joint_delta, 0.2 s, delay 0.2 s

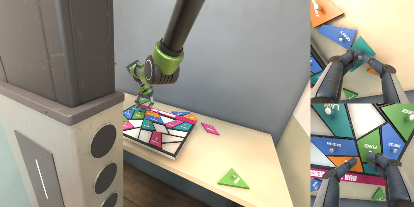R joints -50 25 61 -32 -107 -60, 437 122 870, -3 2 -100, -28 96 3, 22, tips 0 -21 146, 12 18 147, -12 19 146. L joints 22 -10 105 -31 -68 -128, 400 408 877, 0 0 -100, 35 93 0, 1, tips 0 9 145, 12 -8 147, -12 -10 147. Torso joints 744. Base. Camera -284 -296 1267, 83 40 -40, 46 -88 8

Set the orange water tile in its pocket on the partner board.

R639425620432703160499t500500500i500500500m500500500 L313415579561548404499t500498499i500503499m500502499 B500500500
